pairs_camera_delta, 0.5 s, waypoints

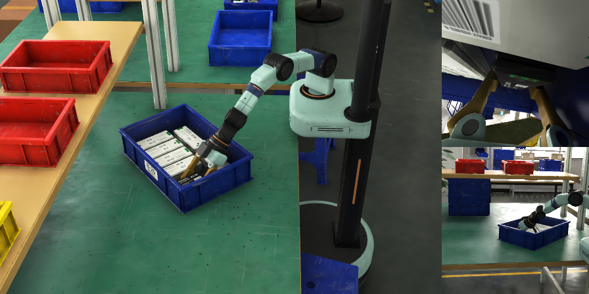R -84 103 1562, -56 82 12, 54 47 -69, 49. Camera 1038, -3 -80 -59

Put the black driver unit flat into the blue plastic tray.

position x=+3 y=+0 z=+3 rotation rx=+0.5 ry=+0.4 rz=+0.3 grip=-25
